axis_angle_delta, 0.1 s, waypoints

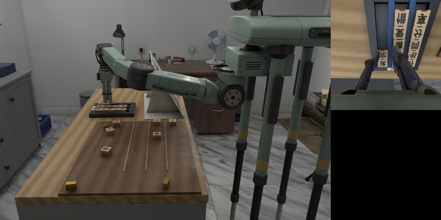R 775 -294 63, 0 0 -100, -4 100 0, 33. Base. Camera 488 1073 508, -1 -94 -35, -100 1 0

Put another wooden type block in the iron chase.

position: -1.0 5.0 1.0; rotation: -0.07 0.25 0.97 0.4; gripper: 4.2
base: 0.0 0.0 0.0
